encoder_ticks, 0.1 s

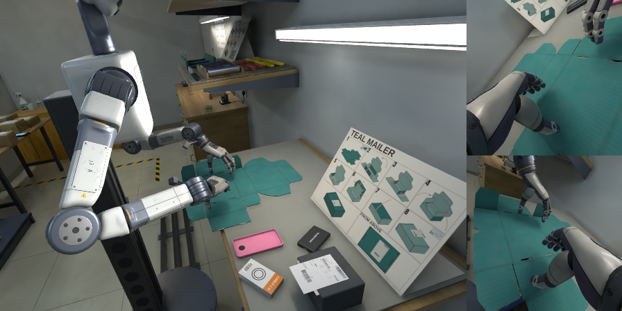R joints -31 41 -10 123 73 -38 -42, 297 -152 969, 4 37 -93, 64 70 31, 71, tips 15 4 125, 21 90 125, 4 90 125, -12 90 122, -28 93 108. L joints -15 13 -27 122 9 -61 -2, 367 44 959, 6 -10 -99, -84 54 -10, 83, tips 15 2 125, 21 -96 126, 4 -96 125, -12 -97 122, -27 -97 106. Torso joints 914. Base. Camera 223 -959 1540, 18 87 -45, 96 -26 -11
1693,2519,1935,3446,2884,1617,1565,71,15,4,125,21,90,125,4,90,125,-12,90,122,-28,93,108,1882,2193,1738,3437,2149,1358,2023,83,15,2,125,21,-96,126,4,-96,125,-12,-97,122,-27,-97,106,914,0,0,2048

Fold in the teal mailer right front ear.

1592,2535,1997,3429,3138,1661,1299,65,15,6,125,21,86,125,4,88,125,-12,89,122,-27,90,109,1858,2194,1705,3418,2065,1350,2064,83,15,3,124,21,-96,126,4,-96,125,-12,-97,122,-28,-97,106,914,0,0,2048
